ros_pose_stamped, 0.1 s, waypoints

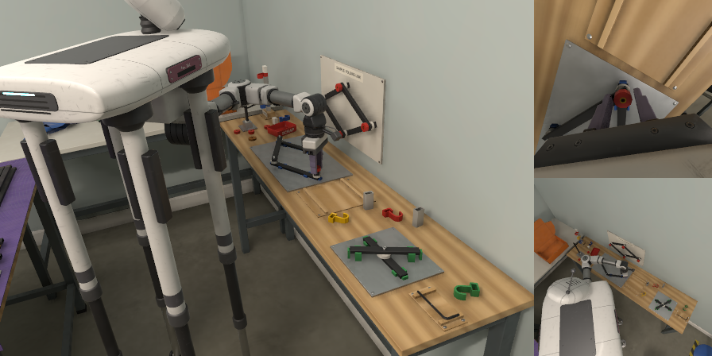R 460 -352 50, -1 -1 -100, -100 8 1, 38. Base. Camera -803 -767 723, 80 38 -47, 39 -92 -9
pose: {position: {x: 0.4602, y: -0.3518, z: 0.0499}, orientation: {x: 0.678, y: -0.735, z: 0.001, w: 0.008}}
gripper: {position: 0.0376}
base: {forward: 0.0000, left: 0.0000, turn_left: 0.000}

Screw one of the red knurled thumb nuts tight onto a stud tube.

pose: {position: {x: 0.4603, y: -0.3511, z: 0.0499}, orientation: {x: 0.935, y: -0.355, z: 0.000, w: 0.007}}
base: {forward: -0.0002, left: -0.0002, turn_left: 0.000}
